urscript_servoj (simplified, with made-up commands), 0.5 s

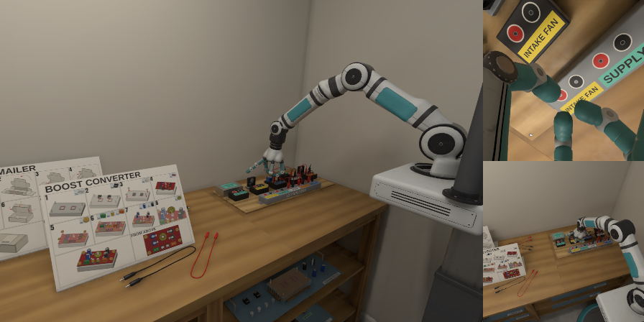R joints -10 51 80 0 41 -159, 714 122 126, 13 2 -99, -97 19 -13, 21, tips 0 -18 131, 111 -36 131, 11 15 131, -11 15 131, -112 -37 130. Torso joints 814. Base. Camera -203 1024 570, 76 -59 -28, -60 -80 4
servoj([-0.1832, 0.8897, 1.3974, -0.0018, 0.7186, -2.7708])
rq_move(222)
set_thumb([0.000, -0.018, 0.131])
set_index([0.111, -0.036, 0.131])
set_middle([0.011, 0.015, 0.131])
set_ring([-0.011, 0.015, 0.131])
set_little([-0.112, -0.037, 0.130])
set_torso([0.814])
set_base([0.000, 0.000, 0.0000])

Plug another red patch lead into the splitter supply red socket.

servoj([-0.3953, 0.9286, 1.3876, -0.0213, 0.7301, -2.7876])
rq_move(217)
set_thumb([0.000, -0.020, 0.133])
set_index([0.113, -0.037, 0.129])
set_middle([0.012, 0.016, 0.133])
set_ring([-0.011, 0.016, 0.133])
set_little([-0.112, -0.037, 0.129])
set_base([0.000, 0.000, 0.0002])
